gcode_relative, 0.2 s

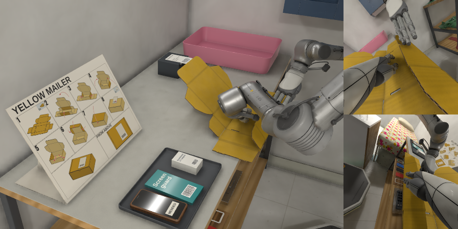R 385 -176 815, -3 -10 -99, 30 95 -10, 38, tips 30 105 101, 29 152 109, 5 166 110, -10 155 107. L 516 7 760, 1 -8 -100, -10 99 -8, 40, tips 31 -105 100, 30 -156 101, 2 -166 110, -20 -155 106. Base. Camera 210 1111 1512, 40 -75 -52, -88 -48 2

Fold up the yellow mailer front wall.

T1 G91 G1 X9.9 Y1.0 Z-11.6 A-2.2 B0.5 C-0.1 S37.5
T1 M100 (ring) -3.1 2.4 -2.6
T2 G91 G1 X0.0 Y0.1 Z0.0 A0.0 B0.0 C0.0 S47.1
T2 M100 (thumb) 0.0 1.4 1.5
T2 M100 (ring) 0.1 -1.2 -1.1
